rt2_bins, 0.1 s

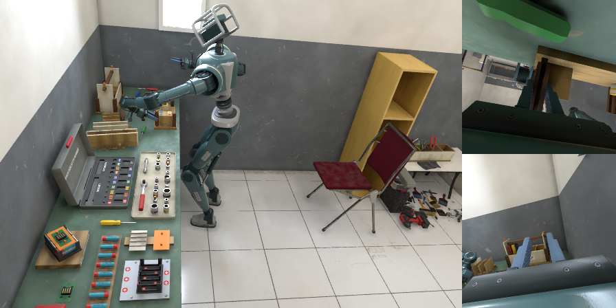R 397 -327 287, 94 29 20, 29 -96 0, 31. L 359 164 75, -83 -25 -50, 30 -96 -1, 23. Base. Camera -234 2021 1143, 4 -83 -56, -99 -13 11

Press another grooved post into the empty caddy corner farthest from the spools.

0 128 128 128 128 128 128 183 128 128 127 128 128 128 255 128 128 128
